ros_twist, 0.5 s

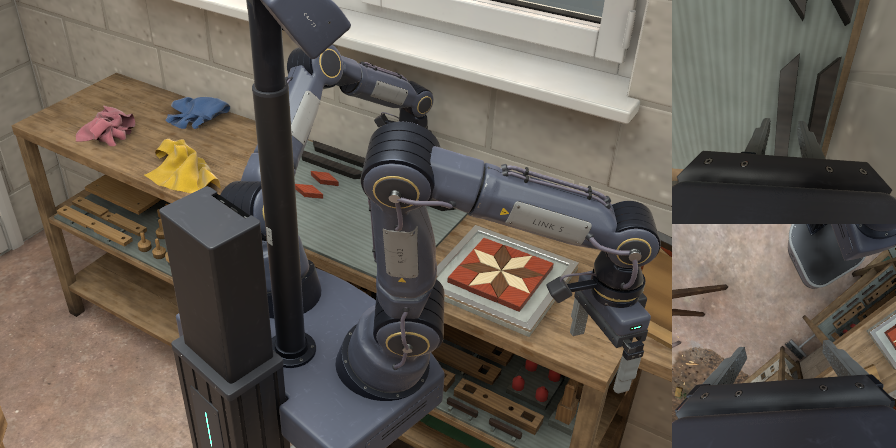R 180 -472 301, -1 0 -100, 44 90 0, 110. L 597 283 62, 0 0 -100, 98 21 0, 38. Base. Camera -657 -836 1174, 53 60 -60, 73 -68 -3

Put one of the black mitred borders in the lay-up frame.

right_twist: {linear: {x: 0.000, y: 0.000, z: 0.000}, angular: {x: 0.00, y: 0.00, z: 0.00}}
right_gripper: {position: 0.110}
left_twist: {linear: {x: 0.000, y: -0.002, z: -0.051}, angular: {x: 0.00, y: 0.00, z: 0.00}}
left_gripper: {position: 0.038}
cmd_vel: {linear: {x: 0.000, y: 0.000}, angular: {z: 0.000}}
